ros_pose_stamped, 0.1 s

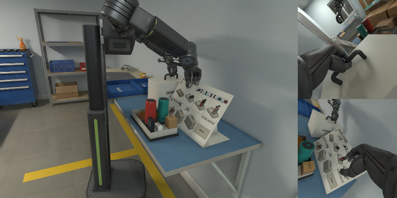R 381 -331 1121, 11 17 -98, 54 82 20, 33, tips 13 17 105, 18 62 106, 3 62 105, -11 62 102, -23 63 92. L 415 219 1025, 4 -29 -96, -12 95 -30, 0, tips 14 -39 102, 18 -46 105, 3 -36 102, -10 -37 101, -23 -43 92. Base. Camera 104 -1140 1357, 10 93 -36, 99 -10 3
right_pose: {position: {x: 0.3813, y: -0.3306, z: 1.1214}, orientation: {x: 0.283, y: 0.954, z: 0.096, w: 0.028}}
right_gripper: {position: 0.0327}
right_thumb: {thumb_x: 0.0132, thumb_y: 0.0166, thumb_z: 0.1046}
right_index: {index_x: 0.0175, index_y: 0.0616, index_z: 0.1055}
right_middle: {middle_x: 0.0033, middle_y: 0.0622, middle_z: 0.1051}
right_ring: {ring_x: -0.0107, ring_y: 0.0617, ring_z: 0.1022}
right_little: {little_x: -0.0235, little_y: 0.0632, little_z: 0.0919}
left_pose: {position: {x: 0.4155, y: 0.2195, z: 1.0249}, orientation: {x: -0.064, y: 0.987, z: -0.149, w: 0.008}}
left_gripper: {position: 0.0000}
left_thumb: {thumb_x: 0.0143, thumb_y: -0.0385, thumb_z: 0.1025}
left_index: {index_x: 0.0182, index_y: -0.0457, index_z: 0.1047}
left_middle: {middle_x: 0.0034, middle_y: -0.0362, middle_z: 0.1024}
left_ring: {ring_x: -0.0100, ring_y: -0.0371, ring_z: 0.1010}
left_little: {little_x: -0.0232, little_y: -0.0428, little_z: 0.0916}
base: {forward: 0.0000, left: 0.0000, turn_left: 0.000}

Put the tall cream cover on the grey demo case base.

right_pose: {position: {x: 0.3808, y: -0.3311, z: 1.1215}, orientation: {x: 0.283, y: 0.954, z: 0.096, w: 0.028}}
right_thumb: {thumb_x: 0.0131, thumb_y: 0.0167, thumb_z: 0.1046}
right_index: {index_x: 0.0175, index_y: 0.0617, index_z: 0.1055}
right_middle: {middle_x: 0.0033, middle_y: 0.0623, middle_z: 0.1051}
right_ring: {ring_x: -0.0105, ring_y: 0.0615, ring_z: 0.1024}
right_little: {little_x: -0.0235, little_y: 0.0633, little_z: 0.0919}
left_pose: {position: {x: 0.4147, y: 0.2199, z: 1.0464}, orientation: {x: -0.065, y: 0.987, z: -0.149, w: 0.008}}
left_thumb: {thumb_x: 0.0155, thumb_y: -0.0645, thumb_z: 0.0865}
left_index: {index_x: 0.0159, index_y: -0.0263, index_z: 0.0949}
left_middle: {middle_x: 0.0040, middle_y: -0.0332, middle_z: 0.1005}
left_ring: {ring_x: -0.0095, ring_y: -0.0367, ring_z: 0.1009}
left_little: {little_x: -0.0216, little_y: -0.0401, little_z: 0.0905}
